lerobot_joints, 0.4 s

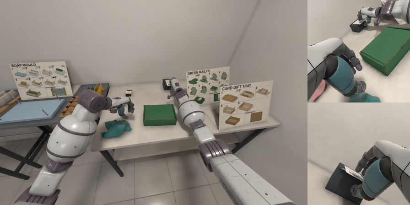R joints 70 7 -22 53 -13 -6 33, 1093 -110 859, 76 12 -63, 62 11 77, 37, tips 21 29 153, 30 87 155, 6 87 155. L joints 42 31 -8 126 41 -85 14, 643 195 919, 6 -17 -98, -94 32 -12, 31, tips 22 -32 153, 29 -84 155, 5 -84 154. Torso joints 446. Base. Head 4 42. Camera 216 6 1408, 74 5 -67, 7 -100 0
{"right_j1.pos": 69.9, "right_j2.pos": 7.1, "right_j3.pos": -22.1, "right_j4.pos": 53.0, "right_j5.pos": -13.5, "right_j6.pos": -6.1, "right_j7.pos": 33.1, "right_grip.pos": 31, "right_thumb_x.pos": 21.3, "right_thumb_y.pos": 29.1, "right_thumb_z.pos": 153.1, "right_index_x.pos": 30.0, "right_index_y.pos": 86.9, "right_index_z.pos": 154.6, "right_middle_x.pos": 6.0, "right_middle_y.pos": 86.9, "right_middle_z.pos": 154.6, "left_j1.pos": 41.5, "left_j2.pos": 31.2, "left_j3.pos": -8.1, "left_j4.pos": 126.3, "left_j5.pos": 41.2, "left_j6.pos": -85.4, "left_j7.pos": 14.1, "left_grip.pos": 26, "left_thumb_x.pos": 21.6, "left_thumb_y.pos": -32.2, "left_thumb_z.pos": 153.4, "left_index_x.pos": 29.4, "left_index_y.pos": -84.1, "left_index_z.pos": 154.9, "left_middle_x.pos": 5.4, "left_middle_y.pos": -83.7, "left_middle_z.pos": 154.4, "t1.pos": 445.5, "forward.pos": 0.0, "left.pos": 0.0, "turn_left.pos": 0.0, "pan.pos": 3.9, "tilt.pos": 41.9}

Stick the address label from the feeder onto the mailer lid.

{"right_j1.pos": 69.9, "right_j2.pos": 7.2, "right_j3.pos": -22.1, "right_j4.pos": 53.0, "right_j5.pos": -13.4, "right_j6.pos": -6.1, "right_j7.pos": 33.1, "right_grip.pos": 23, "right_thumb_x.pos": 21.3, "right_thumb_y.pos": 34.1, "right_thumb_z.pos": 153.1, "right_index_x.pos": 30.0, "right_index_y.pos": 81.5, "right_index_z.pos": 154.7, "right_middle_x.pos": 6.0, "right_middle_y.pos": 81.4, "right_middle_z.pos": 154.6, "left_j1.pos": 41.5, "left_j2.pos": 31.2, "left_j3.pos": -8.1, "left_j4.pos": 126.3, "left_j5.pos": 41.2, "left_j6.pos": -85.4, "left_j7.pos": 14.1, "left_grip.pos": 26, "left_thumb_x.pos": 21.7, "left_thumb_y.pos": -32.2, "left_thumb_z.pos": 153.5, "left_index_x.pos": 29.4, "left_index_y.pos": -83.9, "left_index_z.pos": 154.8, "left_middle_x.pos": 5.4, "left_middle_y.pos": -83.6, "left_middle_z.pos": 154.5, "t1.pos": 445.5, "forward.pos": -0.1, "left.pos": 0.0, "turn_left.pos": 0.0, "pan.pos": 4.0, "tilt.pos": 41.9}
